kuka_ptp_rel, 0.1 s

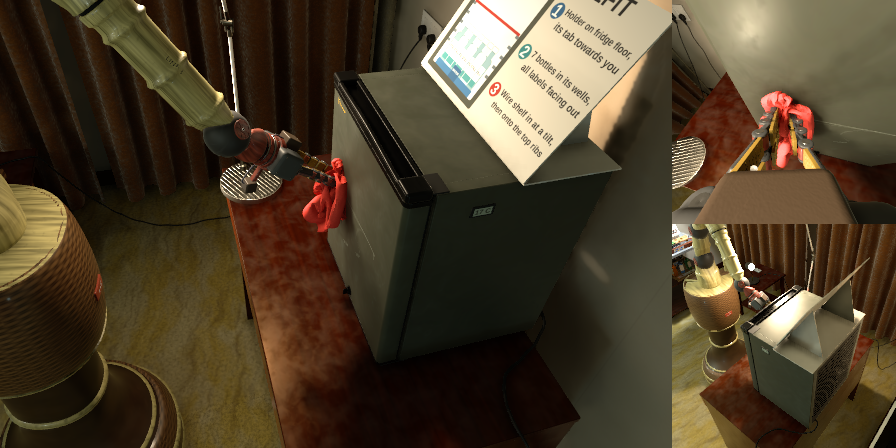R joints 6 15 23 107 -64 -24 42, 721 38 1068, 70 30 -65, 39 -92 0, 14. Torso joints 266. Base. Camera 561 -840 1780, 15 71 -69, 98 -17 5

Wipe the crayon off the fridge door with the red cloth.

PTP_REL {A1 2.35, A2 1.33, A3 -0.92, A4 -0.55, A5 -3.11, A6 -1.19, A7 1.29}
GRIP(8.4)
